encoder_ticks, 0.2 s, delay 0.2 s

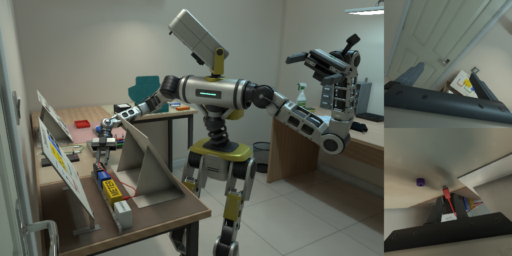R joints 127 135 -140 103 -72 52 107, 294 -451 36, 64 43 -64, -55 83 0, 27. L joints 11 62 63 120 -79 83 22, 339 405 514, 91 -41 -11, -34 -85 40, 110. Torso joints 426. Base. Camera 1191 522 581, -84 -46 -28, -49 87 2
3498,3582,460,3222,1234,2641,3266,27,2172,2749,2760,3412,1152,2990,2301,110,426,0,0,2048

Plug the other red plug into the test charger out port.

3514,3584,431,3199,1237,2631,3242,27,2173,2749,2760,3412,1152,2990,2301,110,426,0,0,2048
